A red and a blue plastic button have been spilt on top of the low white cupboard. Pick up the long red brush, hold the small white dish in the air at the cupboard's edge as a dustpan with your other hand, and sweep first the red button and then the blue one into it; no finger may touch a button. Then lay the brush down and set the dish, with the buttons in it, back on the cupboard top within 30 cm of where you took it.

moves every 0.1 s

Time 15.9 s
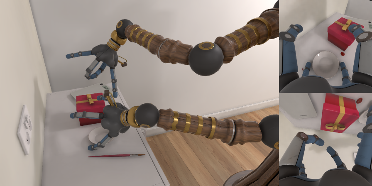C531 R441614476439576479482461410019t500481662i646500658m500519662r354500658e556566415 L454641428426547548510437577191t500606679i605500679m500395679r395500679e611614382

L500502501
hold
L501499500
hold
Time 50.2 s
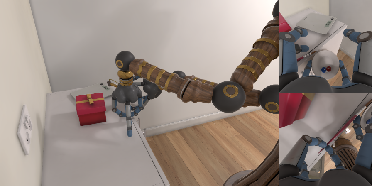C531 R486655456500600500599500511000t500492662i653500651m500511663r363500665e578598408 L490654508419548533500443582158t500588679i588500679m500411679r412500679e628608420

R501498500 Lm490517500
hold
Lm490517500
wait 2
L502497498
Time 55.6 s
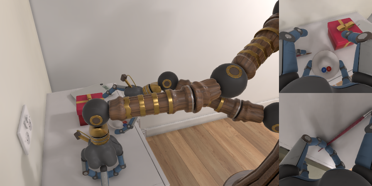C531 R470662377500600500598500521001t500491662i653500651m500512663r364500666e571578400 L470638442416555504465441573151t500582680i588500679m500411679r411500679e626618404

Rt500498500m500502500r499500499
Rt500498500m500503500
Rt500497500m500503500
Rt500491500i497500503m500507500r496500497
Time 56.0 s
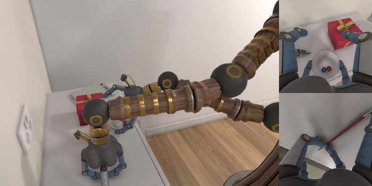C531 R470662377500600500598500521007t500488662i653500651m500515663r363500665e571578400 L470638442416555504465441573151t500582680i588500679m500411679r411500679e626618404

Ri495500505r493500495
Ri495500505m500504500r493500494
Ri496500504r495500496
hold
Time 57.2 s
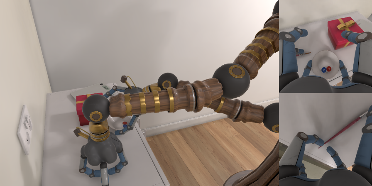C531 R470658377499600499598501522019t500481662i646500657m500519663r354500658e573577399 L469640442416555504465441573151t500582680i588500679m500411679r411500679e626618404

R507478502498500506500 L502507499
R510478504496500508500e528514482 L502507499
R512480504495500509500 L502505500
R511485505496500509500 L502503500
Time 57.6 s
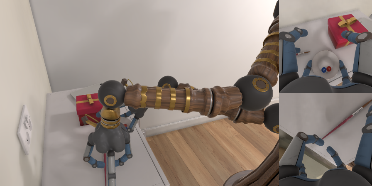C531 R473649378486599493597515521019t500481662i646500657m500519663r354500658e586583389 L470643442416555504465441573151t500582680i588500679m500411679r411500679e626618404

R508490504497500507500
R505494502 L501500499
R502497500500500501500
hold
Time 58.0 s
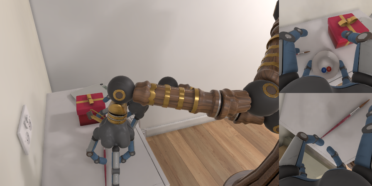C531 R474647379481598490596520521019t500481662i646500657m500519663r354500658e592586386 L470644442416555504465441573151t500582680i588500679m500411679r411500679e626618404

hold
hold
L502499500
L501500500
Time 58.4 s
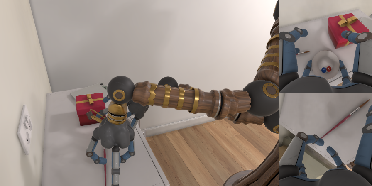C531 R474647379481598491596520521019t500481662i646500657m500519663r354500658e592586386 L470644442416555504465441573151t500582680i588500679m500411679r411500679e626618404

L501500499
L501500499
hold
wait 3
L501500499
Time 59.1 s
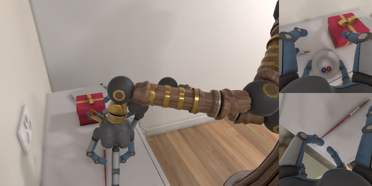C531 R474647379481598491596520521019t500481662i646500657m500519663r354500658e592586386 L470645442416555504465441573151t500582680i588500679m500411679r411500679e626618404

L501500500
hold
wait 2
R502496499t500494500m500506500 Lt500499500m497505501r505497501
R502492499499500501500t500488500m500512500 L501499499t500499500m500499500r500499500
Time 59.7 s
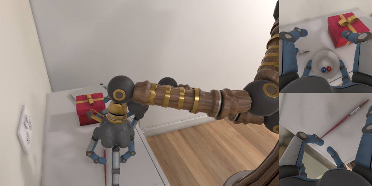C531 R474646379481598490596520521025t500477662i646500657m500522663r354500658e592586386 L470645442417555504465441573150t500581680i588500679m501411679r412501679e626618404

R503487498499500503500t500485503m500516504 L500498499t500501500i501500500r499500500
R504484498499500503500t500486508m500516509 L500497499t500503500i502500500m499498500r498499500
R504482497499500503500t500490508m500510507 L500496499t500504500i503500500m499498500r497499500
R504481497498500503500t500493506m500505504 L499495500t500504500i504500500m499497500r497499500
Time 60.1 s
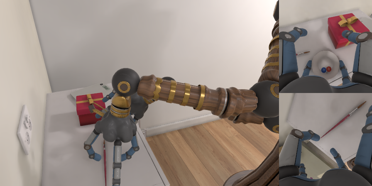C531 R475640378477597488595525520058t500461670i646500657m500539670r354500658e595585384 L469644442417555504465441573156t500584680i590500679m501409679r409501679e626618404

R504482497498500503500t500498502 L499495500t500511500i509500500m499491500r491499500
R504482498499500503500t500497502 L500495500t500514500i513500500m499487500r487500500
R504482498499500503500t500501500 L501494499t500518500i516500500m499484500r484500500
R504482497499500503500t500502498 L503491499m500490500
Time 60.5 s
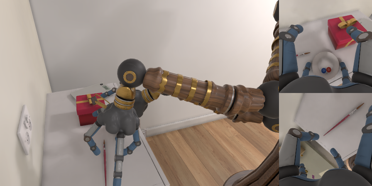C531 R476632377472595486593530519061t500459672i646500657m500539671r354500658e599584381 L469642442416555504465441573190t500602680i607500679m500392679r393500679e625617404

R504482497498500503500t500502498 L507486500t500509500
R504482497498500503500 L511483501t500505499i501500500
R504482498499500503500 L518483504
R504482498499500503500 L525484508
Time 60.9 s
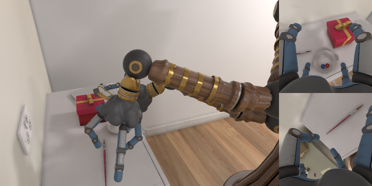C531 R477624376468593484592535519059t500461671i646500657m500539671r354500658e601582379 L475636443417555505465441573195t500609679i609500679m500391679r390500679e628619405

R504482497499500503500 L531485513
R504483497499500503500 L533486516
R503486498499500502500 L529489514
R502490499499500502500e499501501 L521492509
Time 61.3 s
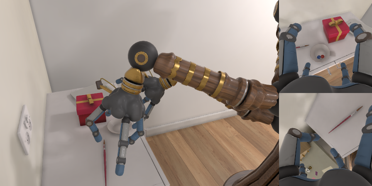C531 R478618375464592482590539518059t500461671i646500657m500539671r354500658e604580377 L487630449416555505465441573195t500609679i609500679m500391679r390500679e636624406

R501495499 L511496505
hold
hold
hold
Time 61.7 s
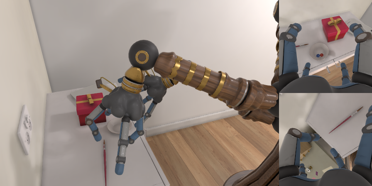C531 R478617375464591482590539518059t500461671i646500657m500539671r354500658e604581377 L489630450416555504465441573195t500609679i609500679m500391679r390500679e638624406

hold
hold
hold
hold
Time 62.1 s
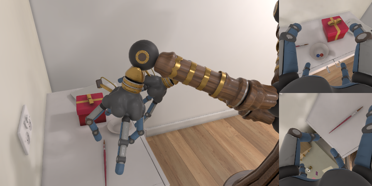C531 R478617375464591482590539518059t500461671i646500657m500539671r354500658e604581377 L489630450416555504465441573195t500609679i609500679m500391679r390500679e638624406

hold
hold
hold
hold
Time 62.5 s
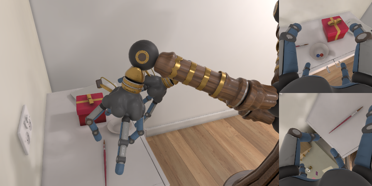C531 R478617375464591482590539518059t500461671i646500657m500539671r354500658e604581377 L489630450416555504465441573195t500609679i609500679m500391679r390500679e638624406

done
